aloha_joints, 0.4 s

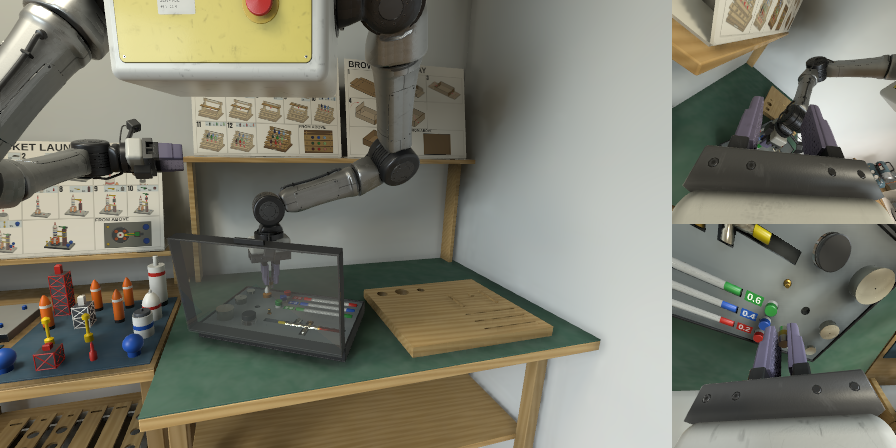R joints 46 11 -116 102 38 -74 -96, 215 16 107, 1 0 -100, -44 90 -1, 12. L joints -37 18 23 131 114 -66 -50, 255 250 391, 47 -88 0, -76 -41 50, 47. Torso joints 767. Base. Camera -562 -199 422, 97 7 -22, 7 -100 2
[-0.651, 0.317, 0.405, 2.292, 1.997, -1.160, -0.878, 0.50, 0.805, 0.188, -2.027, 1.778, 0.657, -1.287, -1.679, 0.12, 0.767, 0.000, 0.000, 0.000]

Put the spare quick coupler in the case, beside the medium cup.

[-0.651, 0.317, 0.405, 2.291, 1.998, -1.161, -0.879, 0.50, 0.747, 0.081, -2.051, 1.590, 0.651, -1.214, -1.751, 0.09, 0.767, 0.000, 0.000, 0.000]
